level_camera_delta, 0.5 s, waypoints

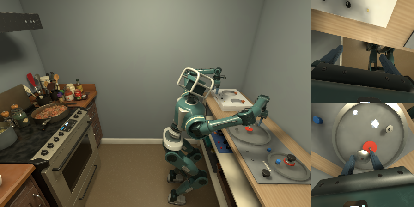R 765 738 1018, 0 100 1, -79 0 61, 45. L 597 666 1496, 0 100 0, -4 0 -100, 110. Base. Camera 857, -1 47 88, 100 2 0

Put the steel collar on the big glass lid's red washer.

R479529518500500500494 B500500500
